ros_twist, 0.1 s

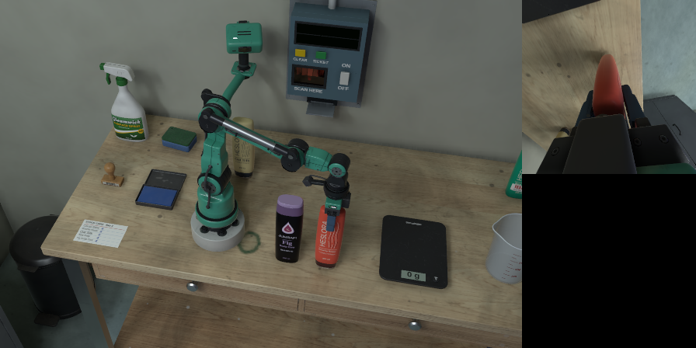R 300 -50 172, 0 0 -100, -4 -100 0, 36. Camera 310 -984 1215, -14 70 -70, 98 20 0

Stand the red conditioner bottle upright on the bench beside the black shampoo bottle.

twist: {linear: {x: 0.000, y: 0.000, z: 0.000}, angular: {x: 0.00, y: 0.00, z: 0.00}}
gripper: {position: 0.076}
